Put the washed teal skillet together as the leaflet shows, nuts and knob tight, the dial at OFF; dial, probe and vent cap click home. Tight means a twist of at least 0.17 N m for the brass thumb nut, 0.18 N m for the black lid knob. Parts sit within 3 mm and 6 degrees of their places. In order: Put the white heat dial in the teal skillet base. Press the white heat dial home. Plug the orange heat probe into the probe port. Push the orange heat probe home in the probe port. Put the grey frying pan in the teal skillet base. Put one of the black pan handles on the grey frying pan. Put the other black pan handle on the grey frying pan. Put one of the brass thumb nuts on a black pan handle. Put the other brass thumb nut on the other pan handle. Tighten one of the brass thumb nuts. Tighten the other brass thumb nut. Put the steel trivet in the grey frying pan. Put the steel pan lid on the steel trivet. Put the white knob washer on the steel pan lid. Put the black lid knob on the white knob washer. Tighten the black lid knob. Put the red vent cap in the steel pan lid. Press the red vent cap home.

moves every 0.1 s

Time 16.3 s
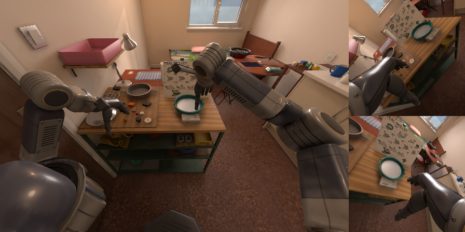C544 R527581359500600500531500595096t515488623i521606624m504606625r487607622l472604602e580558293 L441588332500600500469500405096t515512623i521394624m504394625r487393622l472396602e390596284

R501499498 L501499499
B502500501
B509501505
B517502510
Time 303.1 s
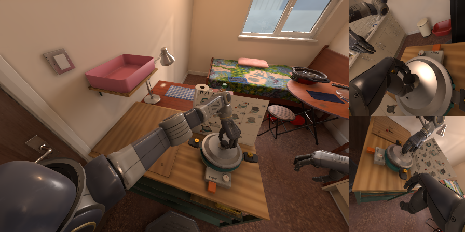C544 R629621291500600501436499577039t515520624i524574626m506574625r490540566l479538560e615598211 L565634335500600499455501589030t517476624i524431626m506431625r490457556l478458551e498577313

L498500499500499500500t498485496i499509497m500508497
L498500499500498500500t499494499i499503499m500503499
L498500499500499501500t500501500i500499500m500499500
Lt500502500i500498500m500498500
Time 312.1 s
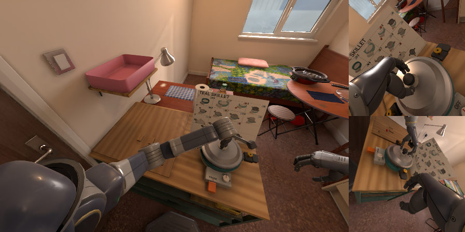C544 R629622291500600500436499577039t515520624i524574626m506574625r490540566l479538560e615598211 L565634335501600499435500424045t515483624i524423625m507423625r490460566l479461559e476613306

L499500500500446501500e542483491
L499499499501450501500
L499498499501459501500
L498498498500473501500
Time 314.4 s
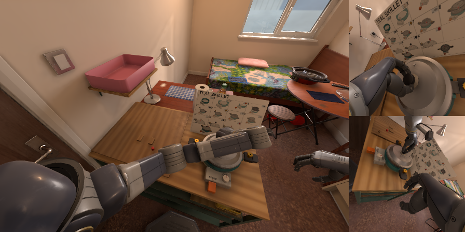C544 R629622291500600500436499577039t515520624i524574626m506574625r490540566l479538560e615598211 L564634335500600499523499403030t515477624i525433625m506433625r490460562l479461556e495604300

L498500499r500500497l500500498
L498503499r500500497l500500498
L498505499500502500500
L498506499500512500500t502476493i497513496m500511496r500499498l500499498
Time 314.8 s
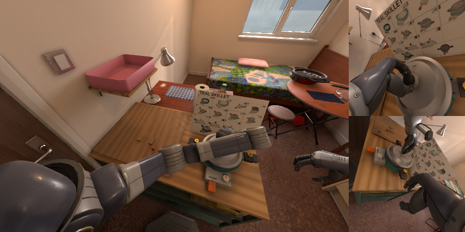C544 R629622291500600501436499577039t515520624i524574626m506574625r490540566l479538560e615598211 L564635335500600500522500403029t515477624i525433625m506433625r490460558l479460553e495605300

L498505499500524500500t502473492i497515496m500512496
L498505499500537500500e468517511
L498506499499546500500r499499499l500499499e461517513
L498506499499551501500
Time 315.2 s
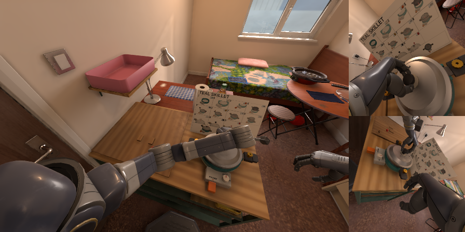C544 R629622292500600501436499577039t515520624i524574626m506574625r490540566l479538560e615598211 L565634335501600499473500404029t515477624i524433626m506433625r490459557l479459552e483610305

L497505499500552501500
L497506499500552500500r500499499l500499499
L497506499500552500500
L497505499499551500500
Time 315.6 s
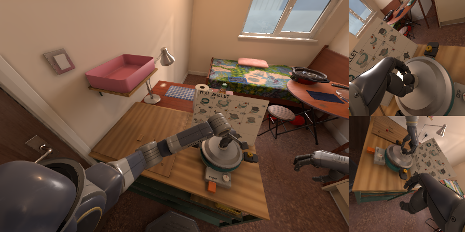C544 R629622292500600501436499577039t515520624i524574626m506574625r490540566l479538560e615598211 L565634335500600500419500442029t516477624i524433626m506433625r490458556l478458551e471613309

L497505500499551500500
L497506500500552500500
L497505500500550500500
L497505500500541500500
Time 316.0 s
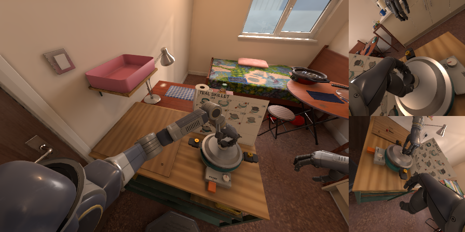C544 R629621292500600501436499577039t515520624i524574626m506574625r490540566l479538560e615598211 L565634335500600500403499522029t516477624i524433626m506433625r490458556l478458550e473605315

L497505500500532500500
L497505500500527500500
L497505500500526501500
L497505501500526501500t499474492i498516495r500499500
